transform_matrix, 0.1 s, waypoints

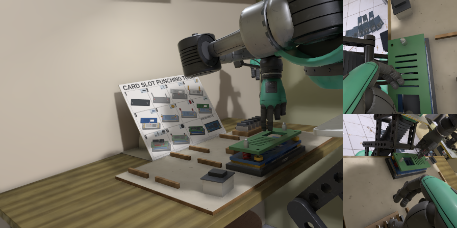R 502 -412 1011, 0 -1 -100, -65 76 0, 30, tips 15 25 124, 24 69 125, 6 69 125, -10 41 66, -21 39 60. L 316 -104 935, 22 -34 -91, 45 -79 41, 49, tips 15 -14 125, 24 -79 125, 6 -79 126, -10 -41 66, -21 -39 59. Base. Camera -220 815 1178, 72 -67 -18, -69 -72 -9
right matrix: -0.764 -0.646 -0.002 0.502 -0.645 0.764 -0.007 -0.412 0.006 -0.004 -1.000 1.011; gripper: 0.030; thumb: 0.015 0.025 0.124; index: 0.024 0.069 0.125; middle: 0.006 0.069 0.125; ring: -0.010 0.041 0.066; little: -0.021 0.039 0.060
left matrix: 0.866 0.448 0.224 0.316 0.500 -0.794 -0.344 -0.104 0.024 0.410 -0.912 0.935; gripper: 0.049; thumb: 0.015 -0.014 0.125; index: 0.024 -0.079 0.125; middle: 0.006 -0.079 0.126; ring: -0.010 -0.041 0.066; little: -0.021 -0.039 0.059
base: 0.000 0.000 0.000

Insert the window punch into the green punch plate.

right matrix: -0.768 -0.640 -0.001 0.501 -0.640 0.768 -0.007 -0.411 0.005 -0.005 -1.000 1.011; thumb: 0.015 0.024 0.124; little: -0.021 0.039 0.059
left matrix: 0.777 0.583 0.238 0.312 0.629 -0.732 -0.263 -0.066 0.021 0.354 -0.935 0.930; index: 0.024 -0.080 0.125; middle: 0.006 -0.079 0.125; ring: -0.010 -0.040 0.065; little: -0.022 -0.039 0.059
